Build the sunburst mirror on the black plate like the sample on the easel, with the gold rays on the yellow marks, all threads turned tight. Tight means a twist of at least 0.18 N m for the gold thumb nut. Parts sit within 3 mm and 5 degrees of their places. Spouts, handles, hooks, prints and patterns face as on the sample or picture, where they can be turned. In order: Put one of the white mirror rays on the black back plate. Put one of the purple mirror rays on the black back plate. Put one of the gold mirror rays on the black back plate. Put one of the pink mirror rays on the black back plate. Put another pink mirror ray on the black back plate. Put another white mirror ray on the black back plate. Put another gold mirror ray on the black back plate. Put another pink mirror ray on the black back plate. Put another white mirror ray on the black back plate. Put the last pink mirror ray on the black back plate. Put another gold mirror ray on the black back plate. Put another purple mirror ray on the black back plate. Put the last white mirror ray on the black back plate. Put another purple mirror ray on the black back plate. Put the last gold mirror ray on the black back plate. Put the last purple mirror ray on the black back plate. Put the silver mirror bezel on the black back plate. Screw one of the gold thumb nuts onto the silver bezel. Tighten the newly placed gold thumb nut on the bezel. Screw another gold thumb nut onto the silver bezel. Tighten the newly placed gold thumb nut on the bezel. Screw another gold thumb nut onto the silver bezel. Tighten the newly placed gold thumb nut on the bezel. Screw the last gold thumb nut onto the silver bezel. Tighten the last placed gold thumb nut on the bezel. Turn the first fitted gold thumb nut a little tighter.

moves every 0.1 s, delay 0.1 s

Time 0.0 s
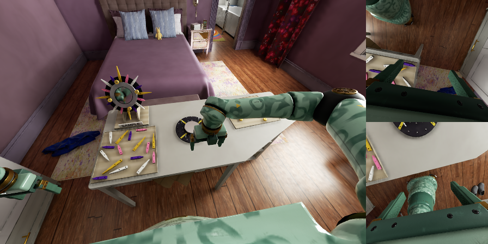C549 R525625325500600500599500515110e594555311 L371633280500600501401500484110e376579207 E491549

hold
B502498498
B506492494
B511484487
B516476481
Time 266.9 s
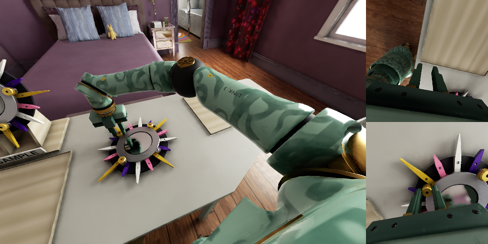C546 R434607338500600500600500508025e504539326 L405579243500600499463501593024e378541178 E463546

R500501499500557501500
R500501499500556501500
R500501499500556501500
R500502499500556501500
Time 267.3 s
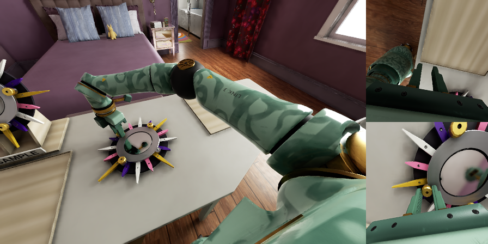C546 R434607338500600500572500430025e504540326 L405579243500600499463501593024e378541178 E463546

R500502499500556501500
R500502500500556501500e503509501
R500503500501556501500
R500503500501556501500
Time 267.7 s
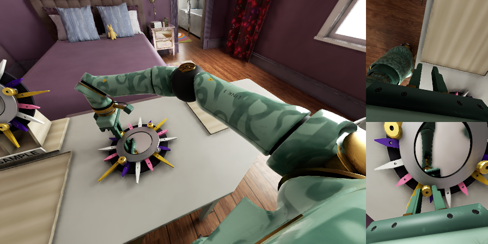C546 R434608338501600500495500400025e504543326 L405579243500600499463501593024e378541178 E463546

R500503500501557501500
R500503500501557501500
R500504500501551501500
R500504500501531501500
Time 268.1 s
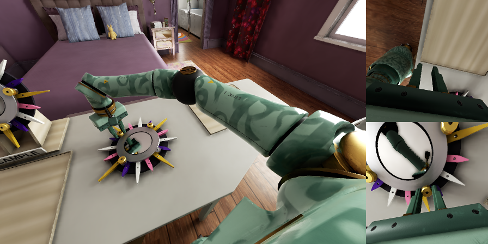C546 R433608338500600500424500434025e504545326 L405579243500600499463501593024e378541178 E463546

hold
R500504500501503500500
hold
hold
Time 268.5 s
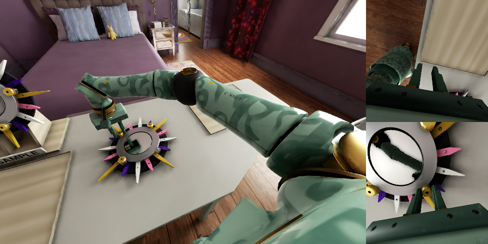C546 R433608338500600500419500442025e504545326 L405579243500600499463501593024e378541178 E463546

R500504500501522500500
R500504500500542500500
R500504500500550501500
R500504500500548501500
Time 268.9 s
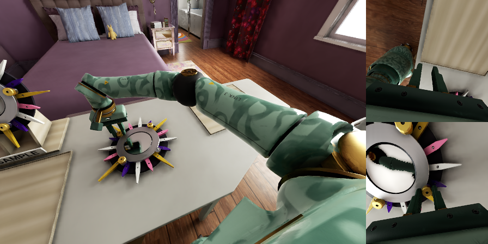C546 R433608338500600500401500487025e505546326 L405579243500600499463501593024e378541179 E463546

R500503500500530500500
R500503500500512500500
hold
hold
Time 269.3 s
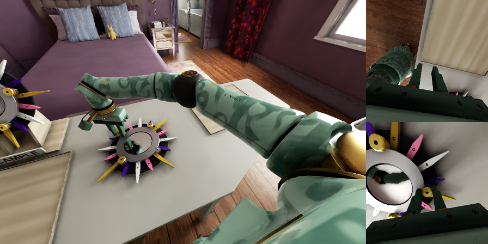C546 R433608338500600500401500512025e505547326 L405579243500600499463501593024e378541178 E463546

R500503500500502500511
hold
R500503500
hold
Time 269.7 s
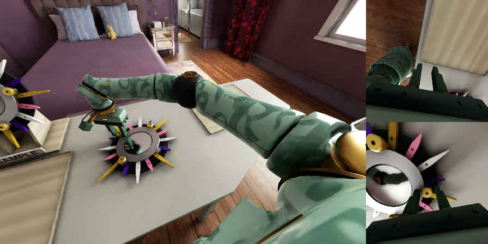C546 R434609338500600500401500513036e505547326 L405579243500600499463501593024e378541178 E463546

R500498500
R500494500
R501487500
R507479501500497500500
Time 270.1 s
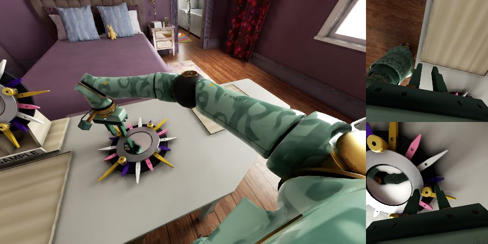C546 R434606338500600500401500514036e505546326 L405579243500600499463501593024e378541178 E463546

R515474504500492500500e517489513
R528479509500486500500
R541488513500482500500
R552495516499480500500
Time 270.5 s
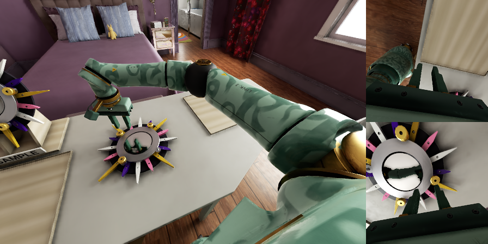C546 R445597341499600501400499494036e518541334 L405578243500600499463501593024e378541178 E463546

R558499518499479499500
R560500518500479499500
R561500518500479499500
R561500519499479499500
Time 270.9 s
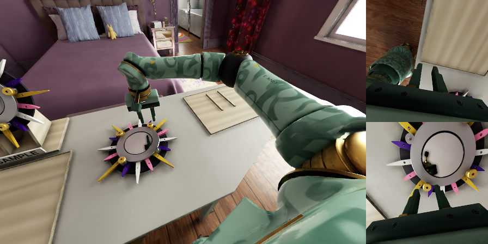C546 R470597349499600501407500464036e543539341 L405578243500600499463501593024e378541178 E463546

R561501519499478499500
R560500519500478499500
R561500519500479499500
R561500519499479499500
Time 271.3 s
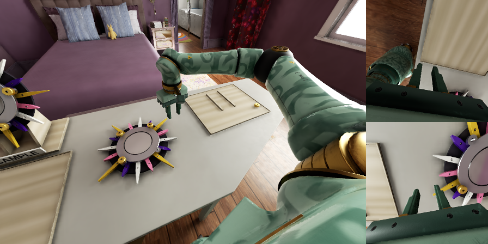C546 R496597358499600501423500436036e567537341 L405578243500600499463501593024e378541178 E463546

R560500519499479500500
R560500519500479500500
R560500518500479499500
R559500519500479499500
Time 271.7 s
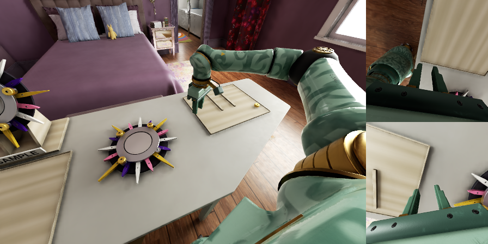C546 R523597367499600500448500415036e587536333 L405578243500600499463501593024e378541178 E463546

R559500519500479499500
R559500519500479499500
R560500519500479499500
R560500519500479500500
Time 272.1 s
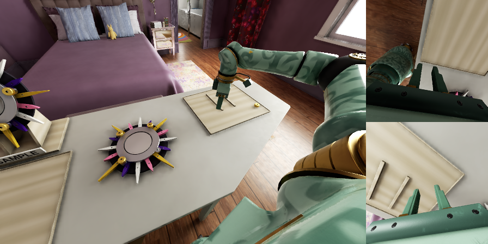C546 R549597375499600500477500403036e601537325 L405578243500600499463501593024e378541178 E463546

R559499519501479500500
R559500519501478499500
R559501519500478499500
R559505519500479499500
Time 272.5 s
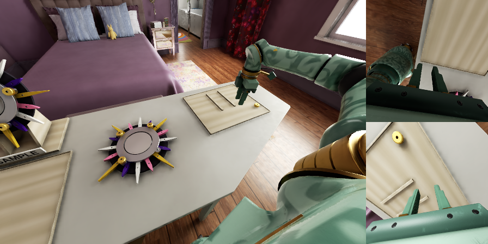C546 R575598384499600500509500400036e607538319 L405578243500600499463501593024e378541178 E463546

R558509519500479499500
R550512517501479499500
R540513514501480499500
R528511510500484499500
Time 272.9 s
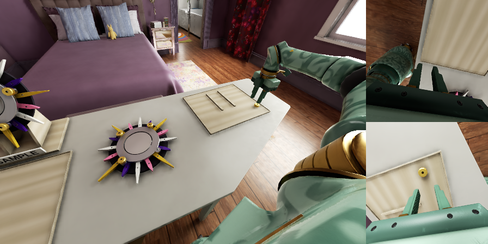C546 R597603391499600500539500408036e607539319 L405578243500600499463501593024e378541178 E463546

R517507506500489499500
R507503503
R502500501501498500500
hold
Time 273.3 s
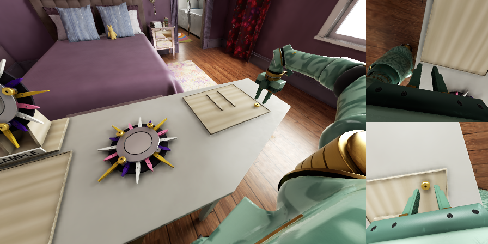C546 R602605393500600500548500412036e606540321 L405578243500600499463501593024e378541178 E463546

hold
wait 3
R499500500
hold
hold
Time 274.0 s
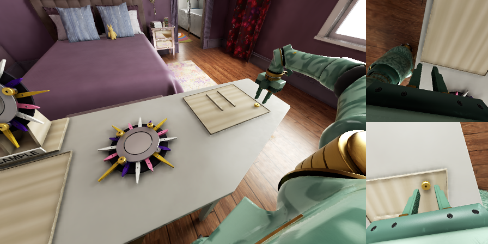C546 R601605393500600501548501413036e606540321 L405578243500600499463501593024e378541178 E463546

hold
R500502500
R499506500
R499510500499500500500
R499512501
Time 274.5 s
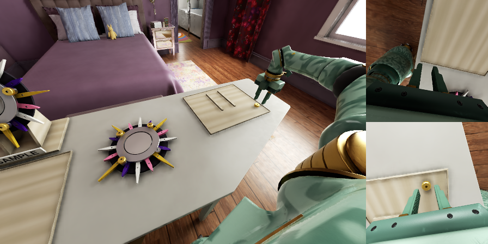C546 R601607393500600500548501412036e605540322 L405578243500600499463501593024e378541178 E463546

R500512501
R500510500
R500507499
R500503499
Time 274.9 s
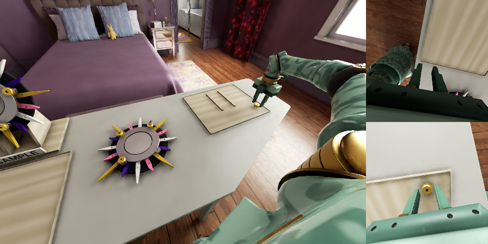C546 R601612393500600500548500412036e603541323 L405578243500600499463501593024e378541178 E463546

R500501500
hold
hold
R500500499500500500482
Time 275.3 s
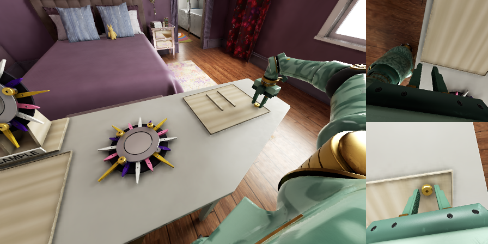C546 R601612393500600500548500412036e603541323 L405578243500600499463501593024e378541178 E463546

hold
hold
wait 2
R501499500500500500490
hold
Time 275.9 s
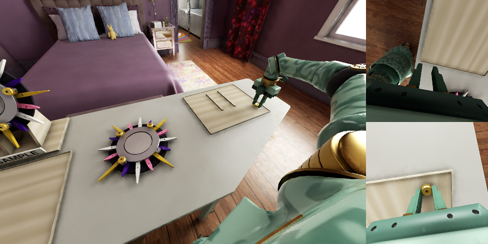C546 R601612393500600500548500412024e603541323 L405578243500600499463501593024e378541178 E463546

hold
hold
R500494499
R499486499
R494475496500496500500
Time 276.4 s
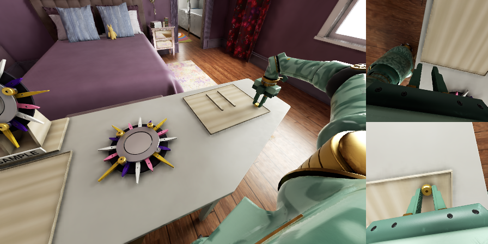C546 R601611393500600500548500412024e604541322 L405578243500600499463501593024e378541178 E463546

R487468492500491500500
R475471485500484500500
R462479478500478500500
R453488472499475500500
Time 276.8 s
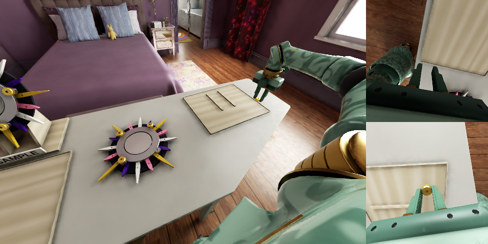C546 R593599388500600501563500423024e609539317 L405578243500600499463501593024e378541178 E463546

R447496468499474500500
R444500467499475501500
R444500466499475501500
R444500466499474501500
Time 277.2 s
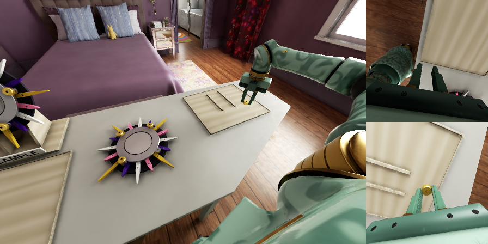C546 R570597375500600501588500452024e611539315 L405578243500600499463501593024e378541178 E463546

R444500466499474501500
R444500467499474501500
R444500467499474500500
R444501466499475500500e475496523
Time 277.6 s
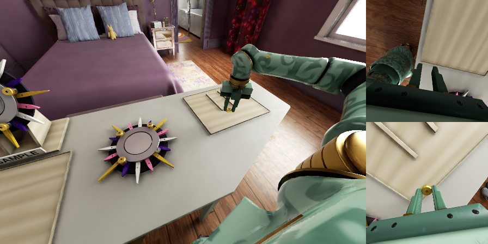C546 R546597361500600501599500489024e605539322 L405578243500600499463501593024e378541178 E463546

R443500466499475501500
R444499467499474501500
R444501466499474500500
R444501466499474501500
